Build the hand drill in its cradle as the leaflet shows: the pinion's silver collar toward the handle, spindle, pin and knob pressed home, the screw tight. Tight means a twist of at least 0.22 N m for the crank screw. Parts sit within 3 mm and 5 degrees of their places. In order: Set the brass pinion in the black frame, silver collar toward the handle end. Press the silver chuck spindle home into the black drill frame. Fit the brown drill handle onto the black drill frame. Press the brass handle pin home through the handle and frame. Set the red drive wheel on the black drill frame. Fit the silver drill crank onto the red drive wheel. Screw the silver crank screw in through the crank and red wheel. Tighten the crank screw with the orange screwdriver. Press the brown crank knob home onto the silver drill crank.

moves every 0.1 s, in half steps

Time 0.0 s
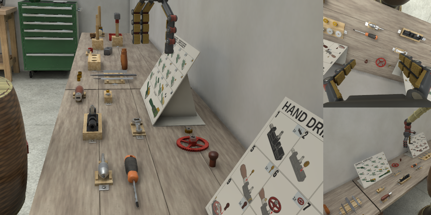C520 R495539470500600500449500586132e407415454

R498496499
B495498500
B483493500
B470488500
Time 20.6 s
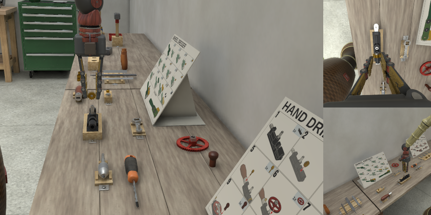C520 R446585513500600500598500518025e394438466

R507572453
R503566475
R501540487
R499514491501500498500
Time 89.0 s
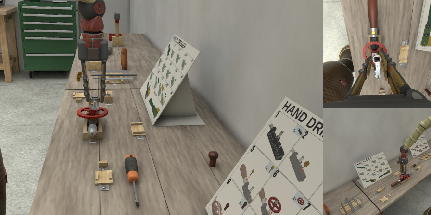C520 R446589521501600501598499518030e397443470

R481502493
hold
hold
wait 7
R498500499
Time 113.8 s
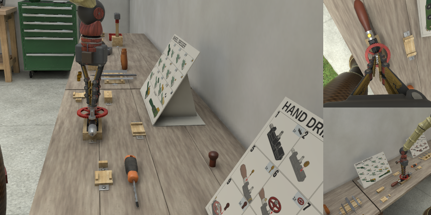C520 R444592523498600500597502475006e398444473

R501498498498572499509
R499498497500528500500
hold
hold
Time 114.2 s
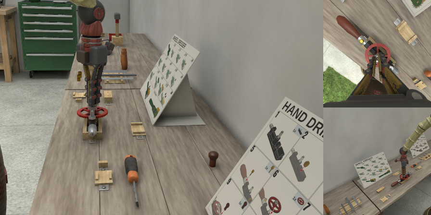C520 R444592523498600501583502445007e398444473

hold
hold
hold
hold
hold
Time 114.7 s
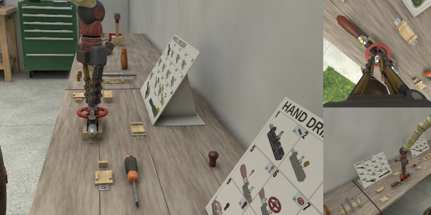C520 R444592523498600501583502445015e398444473

R501496498500476500500
R501494498500448500500
R501494498503416499500
R501494498504392500500
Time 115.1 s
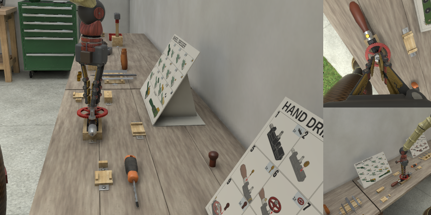C520 R444592522498600500599502486015e398444473

R501494498504380500500
R501494498504376500500
R500494500504376500500
R500494500504376500500
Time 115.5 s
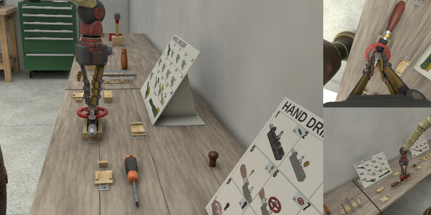C520 R444592522498600500573502568014e398444472

R500494500504376500500
R501494498504376500500
R501494498504376500500
R499494497503376499500
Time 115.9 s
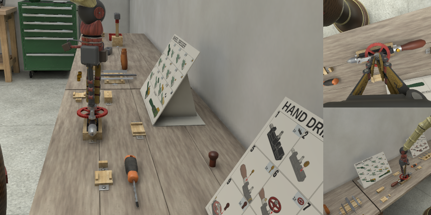C520 R445592522498600500492499600014e398444472

R499496497503376499500
R499496497502376501500
R499498497502376501500
R499496497502376501500
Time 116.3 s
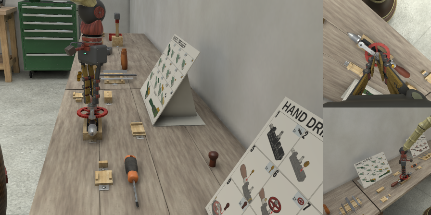C520 R445591522498600500417499556014e398444472

R499498497502376501500
R499498497504378501500
R499498497504378501500
R499498497503378499500
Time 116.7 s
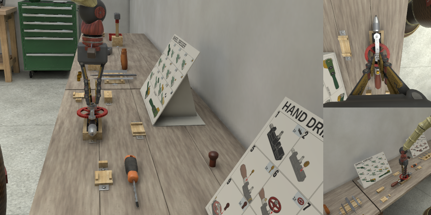C520 R445591522498600500405498470014e398444472

R499498497503378499500
R498498499503376499500
R498498499503376499500
R499498497503378499500
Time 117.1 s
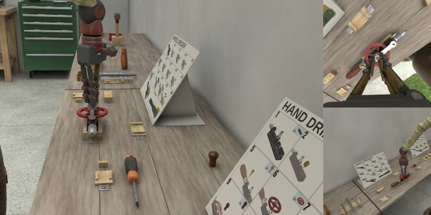C520 R445591523498600500454499411014e398444472

R499498497502378501500
R501500498502382501500
R501500498504400500500
R501500498504426500485
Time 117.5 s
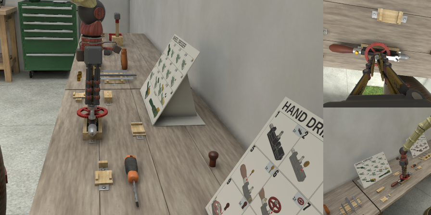C520 R444592522497600500541501409014e398445472

R503498499503458499500
hold
hold
hold
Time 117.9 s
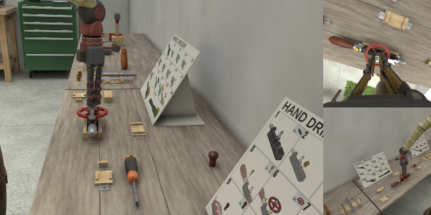C520 R445592523498600500551501414010e398445472

hold
hold
hold
hold
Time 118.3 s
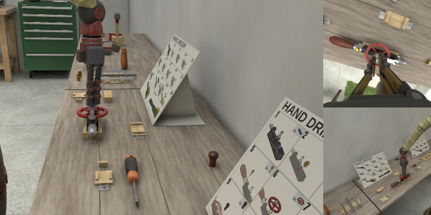C520 R445592523498600500551502414007e398445472

hold
hold
hold
R501496496498546499500
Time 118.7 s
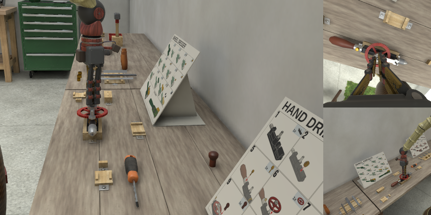C520 R444592523498600500549501413006e398445472

R501498496498592499500
R501498496497614501500
R501498496497616501500
R501498496497616501500
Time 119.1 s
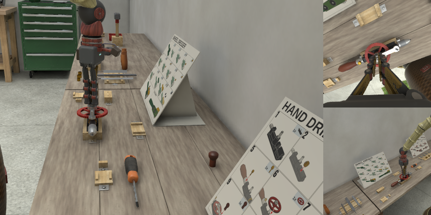C520 R445592523498600500470500405006e398445472

R502498494498616499500
R502498494496616499500
R502498494496614500500
R500498494497614501500
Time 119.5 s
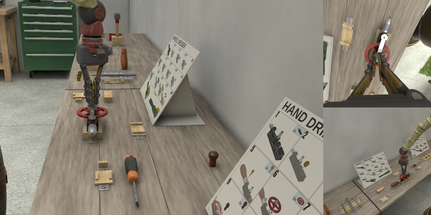C520 R445592523498600500409498458006e398445472

R500498494498616499500
R498498493498616499500
R498498493497616501500
R498498495497616501500
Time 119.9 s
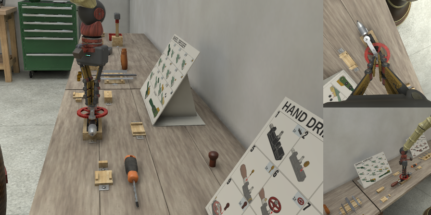C520 R445592522498600501408498539006e398444472

R498498495496616500500
R498498495496616500500
R498498495497614501500
R497498497497614501500
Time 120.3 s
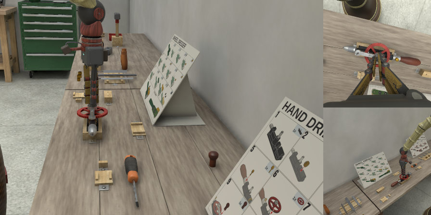C520 R445592522498600501468499595006e398444472

R497498497497614501500
R497498497497614501500
R497498497497614501500
R496498499497614501500
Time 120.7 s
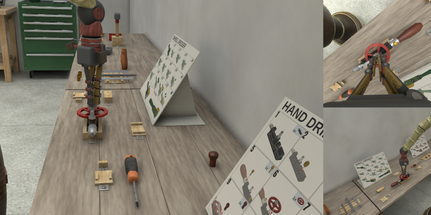C520 R445592522498600501549500587006e398444472

R498498499496614500500
R498498499497614501500
R498498499497614501500
R500498500497614501500
